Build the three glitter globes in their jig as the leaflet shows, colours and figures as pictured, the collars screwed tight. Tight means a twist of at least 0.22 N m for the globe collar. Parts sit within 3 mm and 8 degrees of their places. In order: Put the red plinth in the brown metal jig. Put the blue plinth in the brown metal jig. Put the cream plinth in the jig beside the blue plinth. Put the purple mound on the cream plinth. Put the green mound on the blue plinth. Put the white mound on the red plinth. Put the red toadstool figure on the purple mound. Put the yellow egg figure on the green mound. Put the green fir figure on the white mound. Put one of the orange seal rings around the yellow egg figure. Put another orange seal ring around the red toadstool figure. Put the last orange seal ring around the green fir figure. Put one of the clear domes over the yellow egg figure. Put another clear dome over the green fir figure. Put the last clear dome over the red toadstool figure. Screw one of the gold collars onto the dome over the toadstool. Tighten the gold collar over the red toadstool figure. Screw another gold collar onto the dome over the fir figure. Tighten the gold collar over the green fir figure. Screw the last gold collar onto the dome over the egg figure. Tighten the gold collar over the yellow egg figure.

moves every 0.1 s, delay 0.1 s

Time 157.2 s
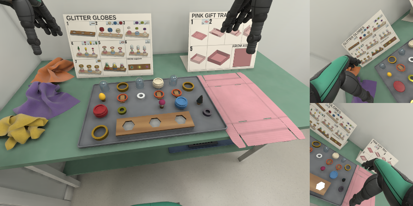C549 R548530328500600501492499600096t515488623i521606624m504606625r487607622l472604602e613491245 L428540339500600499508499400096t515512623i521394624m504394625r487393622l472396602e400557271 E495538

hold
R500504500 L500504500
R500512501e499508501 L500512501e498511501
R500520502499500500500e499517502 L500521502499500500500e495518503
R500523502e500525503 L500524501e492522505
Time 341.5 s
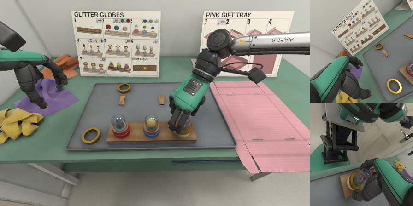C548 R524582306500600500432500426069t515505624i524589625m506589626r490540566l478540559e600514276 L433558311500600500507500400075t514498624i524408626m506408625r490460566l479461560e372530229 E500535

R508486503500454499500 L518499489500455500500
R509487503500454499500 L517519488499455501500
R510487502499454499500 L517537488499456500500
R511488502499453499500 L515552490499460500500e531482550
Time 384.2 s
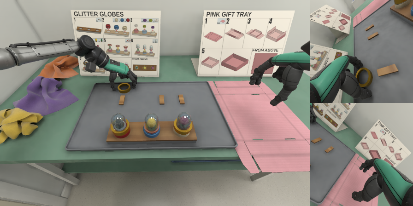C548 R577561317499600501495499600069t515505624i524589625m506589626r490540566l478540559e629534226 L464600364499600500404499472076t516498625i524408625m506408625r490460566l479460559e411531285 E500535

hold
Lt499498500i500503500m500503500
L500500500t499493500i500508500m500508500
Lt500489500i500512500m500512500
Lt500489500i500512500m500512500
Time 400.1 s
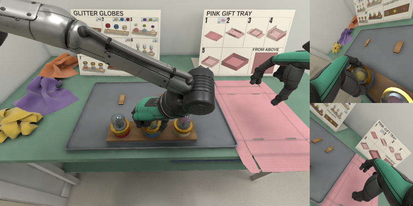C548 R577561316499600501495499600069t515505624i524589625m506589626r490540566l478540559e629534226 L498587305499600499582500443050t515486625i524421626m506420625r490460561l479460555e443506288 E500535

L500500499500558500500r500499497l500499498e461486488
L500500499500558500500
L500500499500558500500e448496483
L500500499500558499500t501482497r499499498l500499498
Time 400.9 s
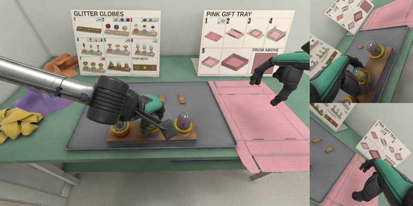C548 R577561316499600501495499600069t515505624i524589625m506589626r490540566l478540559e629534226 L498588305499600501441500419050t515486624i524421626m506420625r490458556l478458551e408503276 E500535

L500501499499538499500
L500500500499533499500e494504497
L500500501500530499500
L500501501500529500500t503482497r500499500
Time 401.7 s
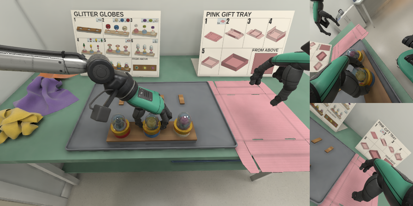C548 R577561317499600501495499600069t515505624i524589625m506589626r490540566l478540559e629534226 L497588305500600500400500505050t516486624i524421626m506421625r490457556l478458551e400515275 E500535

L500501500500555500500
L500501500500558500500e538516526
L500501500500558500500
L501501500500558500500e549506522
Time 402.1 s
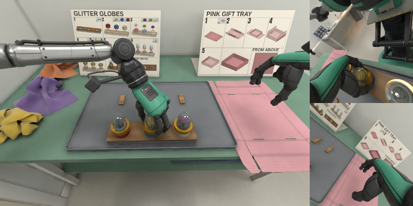C548 R577561316499600501495499600069t515505624i524589625m506589626r490540566l478540559e629534226 L497588305501600500431501573050t516486624i524421626m506421625r490457556l478458551e409525284 E500535

L501501500500559501500
L501500500501559501500t500482498e549499514
L501501500501558501500
L500501500501552501500e537495506
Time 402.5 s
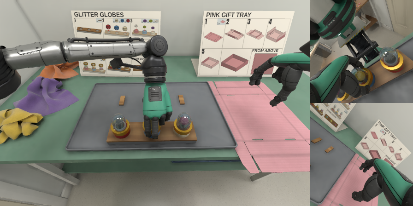C548 R577562317499600501495499600069t515505624i524589625m506589626r490540566l478540559e629534226 L498588305502600499505501600050t517487624i524422626m506422625r490457556l478458551e428528291 E500535

L500501500501544501500t498481497
L500501500502528501500
hold
hold
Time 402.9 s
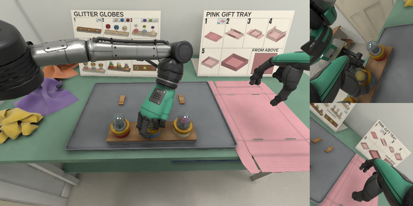C548 R577561317499600501495499600069t515505624i524589625m506589626r490540566l478540559e629534226 L498588305501600498554501584050t517487624i524422626m506422625r490457556l478458551e439527293 E500535

L500500501501500501500
hold
hold
Lt499490499i500505499m500504499
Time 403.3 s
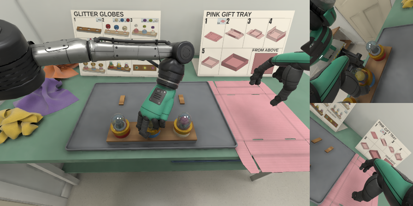C548 R577561317499600501495499600069t515505624i524589625m506589626r490540566l478540559e629534226 L498588305501600499555501584050t516487624i524422626m506421625r490457556l478458551e439526293 E500535

Lt500499500i500501500m500501500
Lt500501500i500499500m500499500
Lt500502500i500499500m500499500
Lt500502500i500498500m500498500
Lt500503500i500498500m500498500
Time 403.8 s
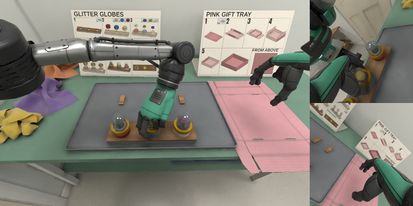C548 R577561317499600501495499600069t515505624i524589625m506589626r490540566l478540559e629534226 L498588305500600499555500584054t516488624i524420626m506420625r490457556l478458551e440526293 E500535

Lt500507500i499491500m500492500r500502502l500501501
Lt499506500r500501504l501502505
L500500499t499504500i499494500l500501504
Li500499500r500501507l501502504
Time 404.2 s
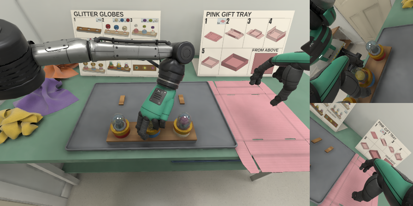C548 R577561317499600501495499600069t515505624i524589625m506589626r490540566l478540559e629534226 L498588305500600499555500584068t516495624i524411626m506412625r490459559l478460554e440526293 E500535

L500500500500493500500r500501505l501502503
L500500500500478500500r500501505l501501503e489500499
L500500500500462500500
L499499500500451500500l500500501e467502495
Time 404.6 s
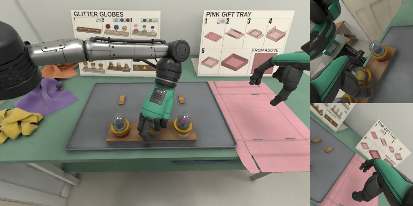C548 R577561317499600501495499600069t515505624i524589625m506589626r490540566l478540559e629534226 L498588305500600500537500593070t515496624i524411626m506411625r490460565l479461558e438527293 E500535

L499499500500445499500l500500501
L499499500500442499500e454498488
L499500500499441499500
L499500500499441499500e451494479
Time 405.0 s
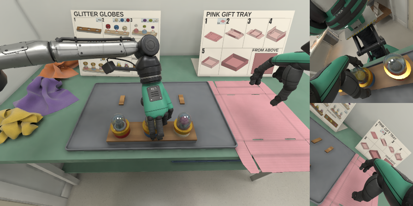C548 R577561317499600501495499600069t515505624i524589625m506589626r490540566l478540559e629534226 L498588305500600500463500593070t515496624i524411626m506411625r490460566l479461559e423527290 E500535

L499499499500441499500
L500499499500442499500e458483473
L500499499500445499500
L500499500500450499500
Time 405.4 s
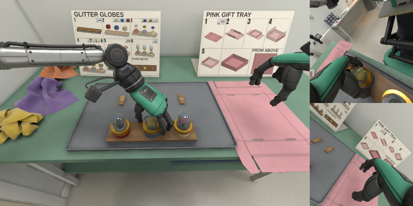C548 R577561317499600501495499600069t515505624i524589625m506589626r490540566l478540559e629534226 L498589305500600500407500536070t515496624i524411626m506411625r490460566l479461559e405523281 E500535

L501499499501454499500e490466481
L501499499501460499500e503455485
L501499499500467499500e513451488
L500500499500471500500e515460491
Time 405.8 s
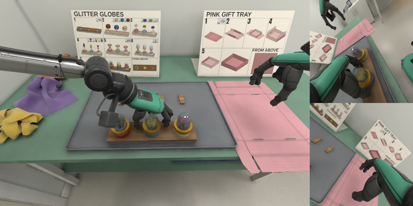C548 R577561317499600501495499600069t515505624i524589625m506589626r490540566l478540559e629534226 L498588305500600500403500476070t515496624i524411626m506411625r490460566l479461559e401510274 E500535

L499500498500472500500e509480495
L500500498500468500500e497506502
L500499500500463500500e493527510
L500499502500457500500
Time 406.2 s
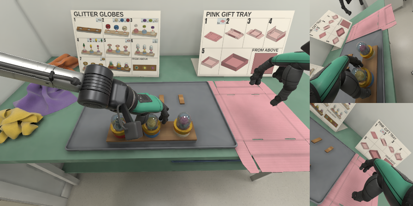C548 R577561317499600501495499600069t515505624i524589625m506589626r490540566l478540559e629534226 L497588304499600500421500439070t515496624i524411626m506411625r490460566l479461559e404501272 E500535

L500499502501451500500
L501499500501445500500
L501499500500442500500e550496525
L501500500500441501500
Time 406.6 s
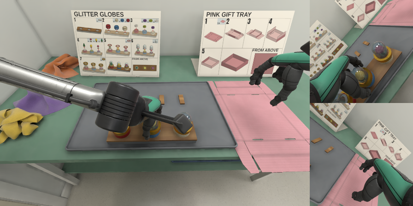C548 R577561317499600501495499600069t515505624i524589625m506589626r490540566l478540559e629534226 L497588305500600500479500402070t515496624i524411626m506411625r490460566l479461559e410507279 E500535

L500500500500442501500e558500520
L500499499500442501500e553501515
L500499499499441501500e547504511
L500500499499442501500
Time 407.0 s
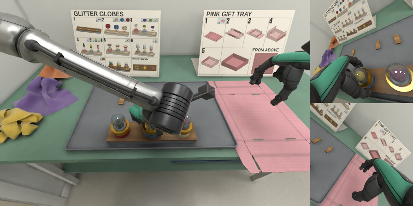C548 R577561317499600501495499600069t515505624i524589625m506589626r490540566l478540559e629534226 L497588305501600501557500418070t515496624i524411626m506411625r490460566l479461559e431507287 E500535

L501501499499447501500e530515508
L500500499498456501500e525502502
L500500499498473501500
L500499499500489500500e508494498
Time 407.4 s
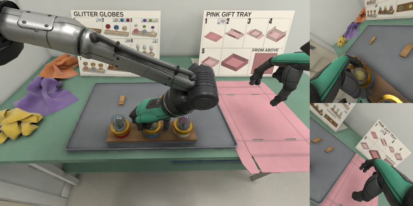C548 R577562317499600501495499600069t515505624i524589625m506589626r490540566l478540559e629535226 L498588305500600500596500472070t515496624i524411626m506411625r490460566l479461559e444511290 E500535

Re500503502
L499499500500500500500
hold
L500498501
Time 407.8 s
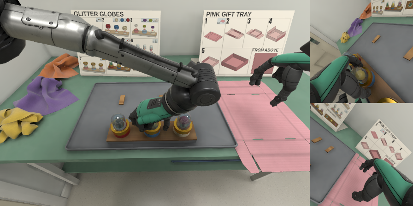C548 R577561316499600501495499600069t515505624i524589625m506589626r490540566l478540559e629534226 L497588305499600500597500476070t515496624i524411626m506411625r490460566l479461559e446509289 E500535

hold
hold
L500500499
L500500499
hold
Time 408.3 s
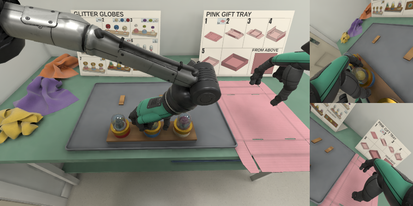C548 R577561316499600501495499600069t515505624i524589625m506589626r490540566l478540559e629534226 L498588305499600500597500476070t515496624i524411626m506411625r490460566l479461559e446509290 E500535

hold
Lt500498500m500502500
Lt500492500i500506500m500508500
Lt500488500i500510500m500512500
Lt500488500i500510500m500512500
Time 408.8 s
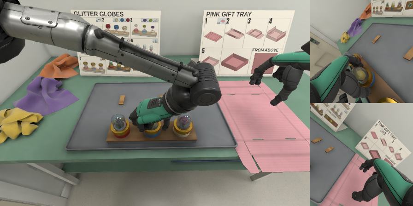C548 R577561316499600501495499600069t515505624i524589625m506589626r490540566l478540559e629534226 L498588305499600500597500476061t515491624i524414626m506416625r490460566l479461559e446509290 E500535

Lt500489500i500511500m500507500
Lt500498500i500500499m500501500
Lt500492499i499502499m500504498r500500498l500499499
Lt501485498i499505499m500507498r500500497l501500497
L500500500500502500500t501483498i499507500m500508498l501499497
